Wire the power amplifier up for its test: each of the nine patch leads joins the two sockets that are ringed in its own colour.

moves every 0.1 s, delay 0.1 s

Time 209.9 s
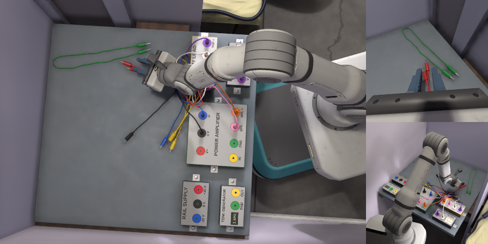C584 R461840332431564533542500591019e541718308

R481521508500504500500
R489524505500503500500
R496522502500502500500
R499516501
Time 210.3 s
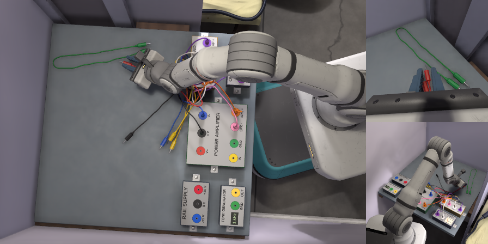C584 R453849336433565536547500588018e534728310

R500510500
R500505500
hold
hold
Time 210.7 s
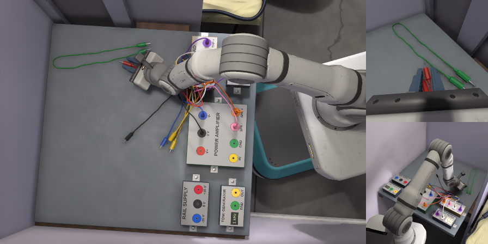C584 R452854336433564536548500588018e531732310

R501501500500500500482
hold
hold
hold
hold
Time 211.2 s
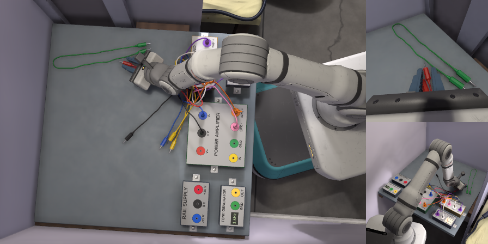C584 R452854336432564536548500588018e531732310

hold
hold
hold
hold
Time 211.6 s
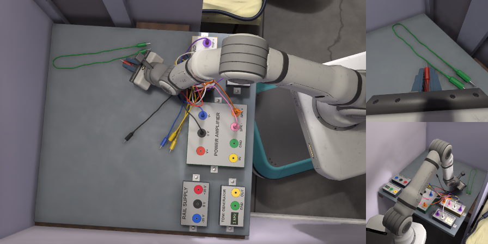C584 R452854336432564536548500588011e531732310

hold
R503491498
R505479495499499501500
R510467488498498501500
R516463481496497499500
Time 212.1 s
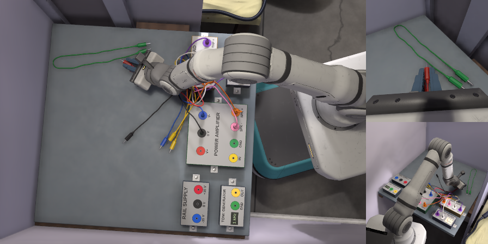C584 R453850335432564536547501588011e533728309

R523463472493497496500
R528467465490496494500
R531471460488495492500
R533475458486494490500
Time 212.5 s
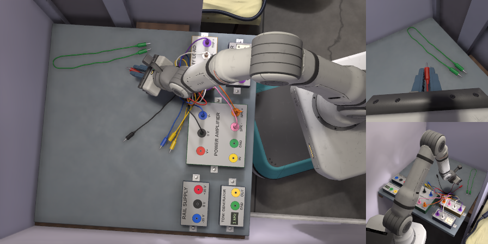C584 R463835324433570526543508590011e547712305

R535479456485494488500
R537482456485495486500
R537485454485494484500
R537487453485494481500
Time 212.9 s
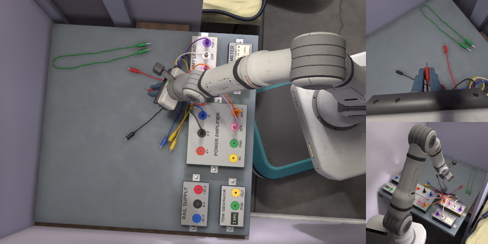C584 R477825306445583506538519590011e563700301

R536490453485494478500
R537492453485494475500
R535496456487494472500
R532499460489493471500
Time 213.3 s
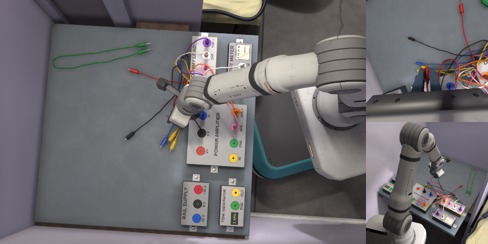C584 R494821286473595483538527588011e571696298

R528504465492494470500
R525507470494494470500
R522512475496495469500
R518516479498495470500
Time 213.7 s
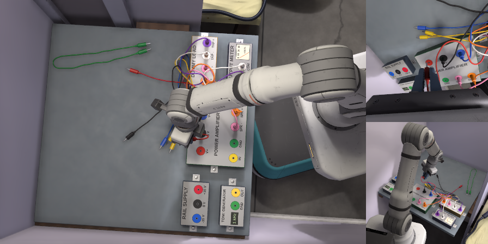C584 R506821271516595472541520589011e563701295

R512523485500496474500
R508528491501497479500
R505527496500499486500
R502522499500500493500
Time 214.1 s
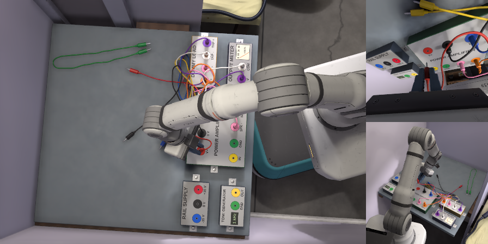C584 R512830265552581473540504591011e545715290

R501512500
hold
hold
hold
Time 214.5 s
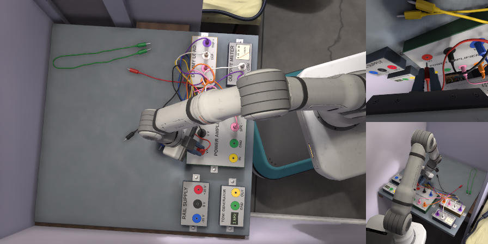C584 R513836264557578473540502591011e540721289

hold
hold
R499504501501500500500
R498508502502500501500
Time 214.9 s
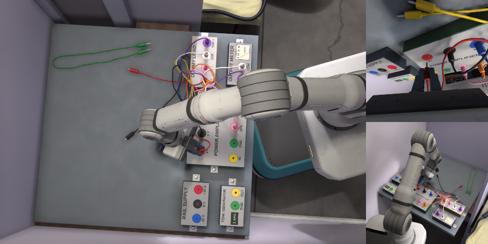C584 R512836264557578473540502591011e540721289

R498508502
R499505501
R500504501
R500503500
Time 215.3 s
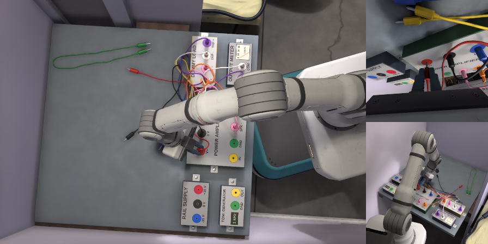C584 R512840265556579475540501591011e538722289

R500502500
hold
hold
hold
R500503500
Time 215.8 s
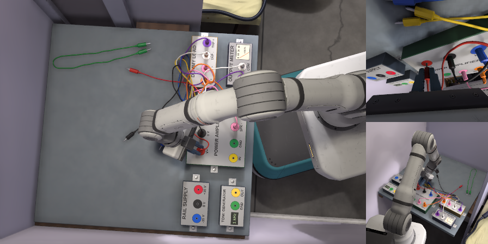C584 R512840265557578475540501591011e538723289

R500506500
R499509500
R499510500
R499510500
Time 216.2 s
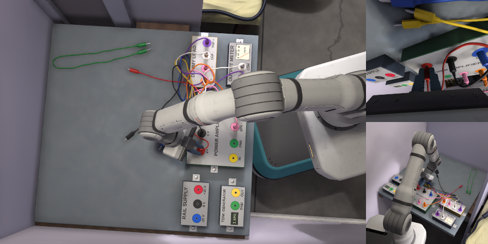C584 R512842265557578475540501592011e537724288

R499511500
R499510500
hold
R500503499
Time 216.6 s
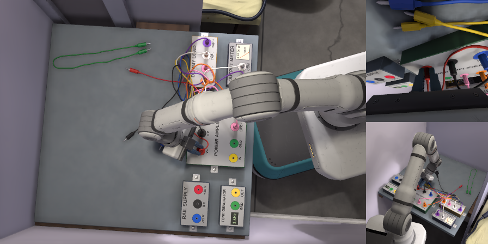C584 R512844265558578474540501592011e535726288

R500499500
R500498500
hold
hold
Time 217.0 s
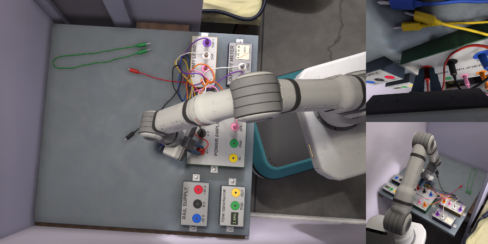C584 R512844265556579475540500591011e536725288

R500500500
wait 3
R500500500500500500510
hold
hold
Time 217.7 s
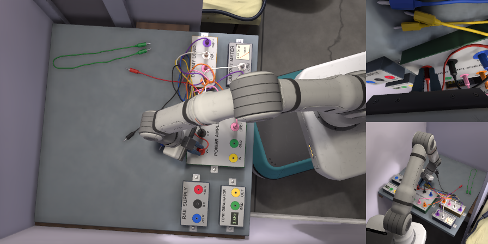C584 R512844265556579475540500591013e536725288

hold
R499497501
R496492502
R491486503
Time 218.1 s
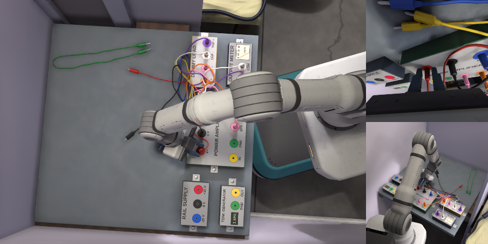C584 R512843265556579475540500591021e536725288

R488481505
R488475507500500501500
R492468506499500504500
R494461506499501507500
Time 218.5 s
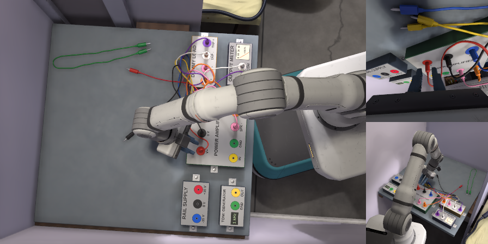C584 R507835267556579475540501591021e538722290

R492455512499503509500
R487454520498506513500
R482458528496508518500
R480464532495508523500
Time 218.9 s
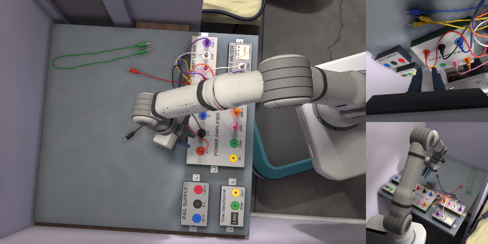C584 R503817272543585471544509589021e551709295

R478473534495508527500
R477481534497508529500
R477487535501507529500
R476491535505506528500
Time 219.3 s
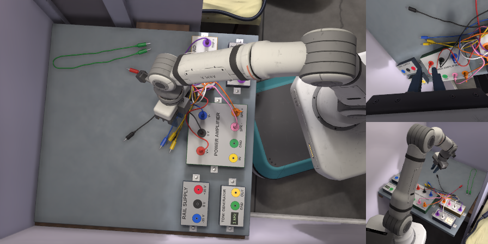C584 R494805286504592461547532582021e567698303

R476496536508506528500
R475501538512506527500
R475507539517505524500
R475515539522504520500
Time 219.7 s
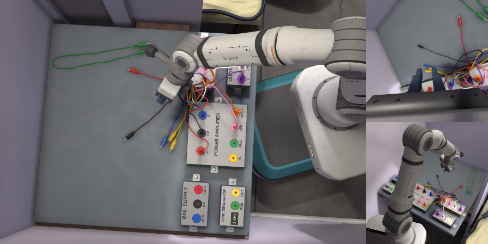C584 R483803302463589472538541583021e577694306

R475525539525504515500
R478527533523504510500
R485522520516502505500
R493517510509501501500
